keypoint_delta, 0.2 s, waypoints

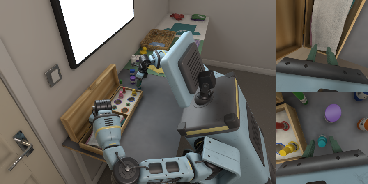R -5 849 1119, -20 98 7, 35 1 94, 49. L -217 783 607, -23 97 9, 91 24 -33, 31. Base. Camera 899, -1 64 77, 100 2 0

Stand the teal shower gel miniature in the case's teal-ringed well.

R500510500500499500500500500 L500500500 B500501500
